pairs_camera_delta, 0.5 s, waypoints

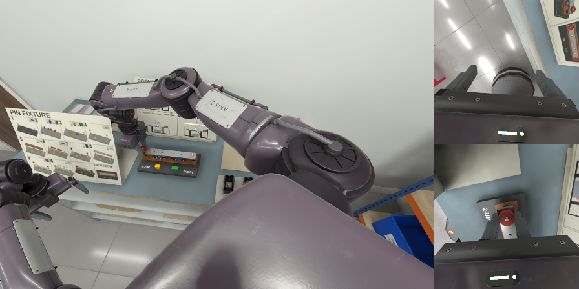R -330 16 734, -1 61 79, 23 -77 60, 28. L -514 201 569, 0 62 79, 65 -60 47, 110. Base. Head -49 52. Camera 680, 0 -62 -79

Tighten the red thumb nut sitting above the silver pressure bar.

R: position x=+1 y=+1 z=+0 rotation rx=-0.4 ry=+2.2 rz=+2.9 grip=+10 | L: position x=+0 y=+0 z=-1 rotation rx=+0.1 ry=+0.0 rz=+0.0 | base forward=+0 left=+0 turn_left=+0.0
